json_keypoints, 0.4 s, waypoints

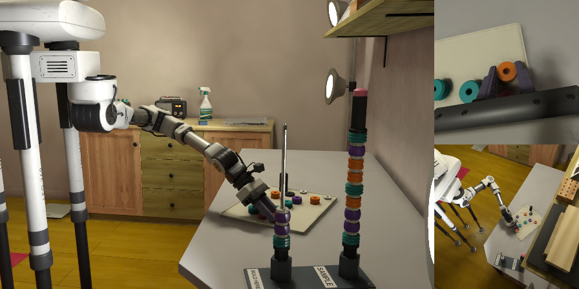R 758 2 27, 64 -37 -67, -49 -87 1, 31. Base. Camera 583 -1172 499, 0 98 -21, 100 -1 -1
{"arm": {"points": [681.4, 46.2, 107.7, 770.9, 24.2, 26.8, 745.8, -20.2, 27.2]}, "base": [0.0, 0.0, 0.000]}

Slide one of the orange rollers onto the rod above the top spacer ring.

{"arm": {"points": [678.7, 34.4, 177.7, 760.3, -1.8, 97.0, 750.3, -19.1, 97.1]}, "base": [0.0, 0.1, 0.000]}
